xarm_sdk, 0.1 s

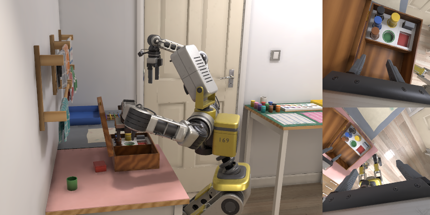R 357 -189 377, 0 0 -100, 0 -100 0, 110. L 412 94 126, 23 -39 -89, -86 -51 0, 60. Base. Camera -196 1631 716, 26 -93 -25, -96 -27 2
right.set_servo_cartesian([356.7, -189.0, 376.7, -180.0, 0.0, 0.0])
right.set_gripper_position(850)
left.set_servo_cartesian([411.8, 93.6, 126.4, -179.9, -27.0, -59.4])
left.set_gripper_position(461)
base.move(0.0, 0.0, 0.0)

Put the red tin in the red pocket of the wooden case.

right.set_servo_cartesian([356.5, -189.1, 376.8, -180.0, 0.0, 0.0])
left.set_servo_cartesian([389.1, 132.5, 123.4, -179.8, -31.5, -59.5])
left.set_gripper_position(491)
base.move(-0.1, 0.0, 0.0)
